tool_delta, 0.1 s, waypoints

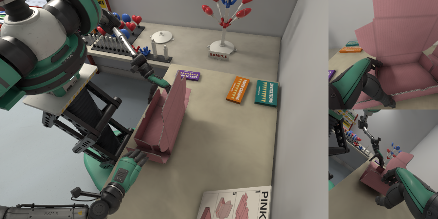R -179 660 265, 18 87 46, 30 -49 82, 48, tips 15 15 124, 21 78 125, 4 78 125, -13 79 122, -27 81 109. L -90 710 585, -2 81 -58, -98 10 18, 96, tips 15 16 121, 21 -108 123, 7 -107 124, -15 -109 120, -28 -103 103. Base. Camera 773, -9 79 61, 99 11 0

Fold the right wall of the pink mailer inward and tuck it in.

R500486514495500500501t500500500i500500500m500501500r500500500l500500500 L500500501498500498500t500497501i500500500m497499499r502504501l500499499 B500500501
